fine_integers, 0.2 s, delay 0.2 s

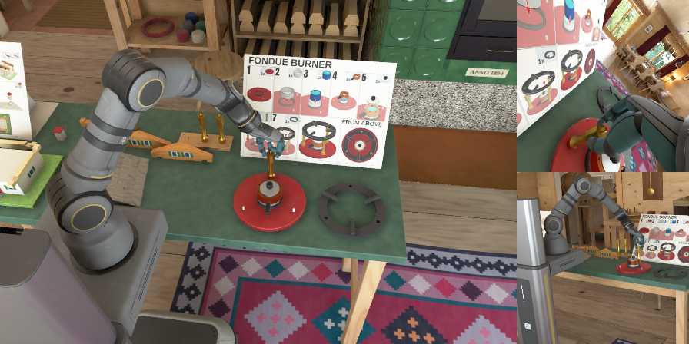R 408 -319 110, 0 -1 -100, -10 -99 1, 12, tips 12 21 104, 14 54 105, 6 37 55. Base. Camera -402 -422 936, 66 12 -74, 14 -99 -3
40765,-31858,11011,31316,-1566,33,1236,1214,2053,10409,1369,5409,10514,560,3688,5514,0,0,0

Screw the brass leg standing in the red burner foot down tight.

40622,-31614,10973,31206,3286,-66,0,1385,3409,10112,1498,4176,10106,564,3719,5778,-4,1,0
